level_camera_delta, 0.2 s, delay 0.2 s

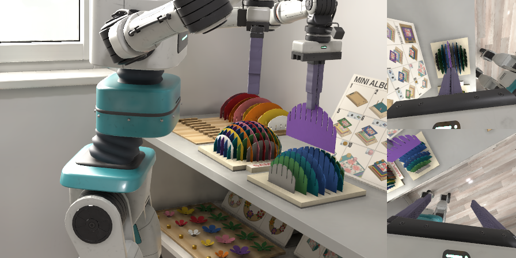R 144 247 1400, 0 100 0, -11 0 -99, 128. L 325 341 1643, 1 100 0, -86 1 -51, 1. Base. Camera 573, 1 25 97, 100 -4 0

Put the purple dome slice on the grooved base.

R500500500 L502522497502500501499 B500500500
